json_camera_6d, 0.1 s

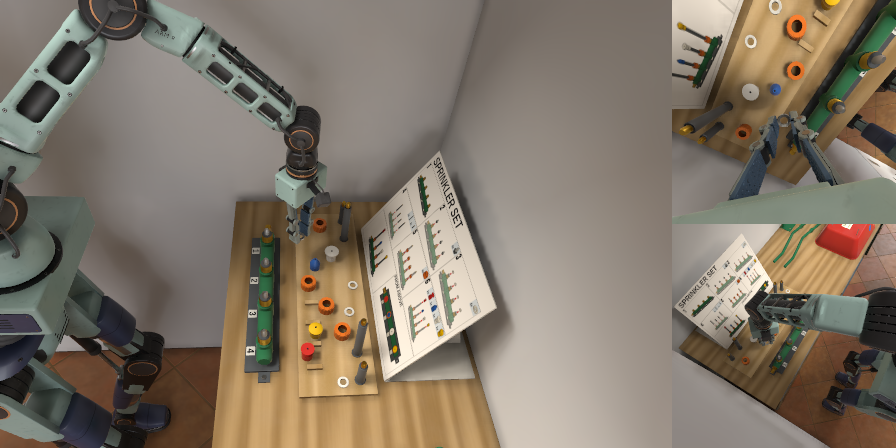R -82 16 1087, -7 68 73, -65 52 -56, 21. Base. Camera 912, 8 -69 -72
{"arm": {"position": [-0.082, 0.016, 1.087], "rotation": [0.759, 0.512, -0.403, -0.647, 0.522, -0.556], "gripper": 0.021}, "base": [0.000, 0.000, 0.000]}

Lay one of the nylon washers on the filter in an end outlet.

{"arm": {"position": [-0.129, -0.005, 1.085], "rotation": [0.759, 0.515, -0.400, -0.646, 0.515, -0.563], "gripper": 0.019}, "base": [0.000, 0.000, 0.000]}
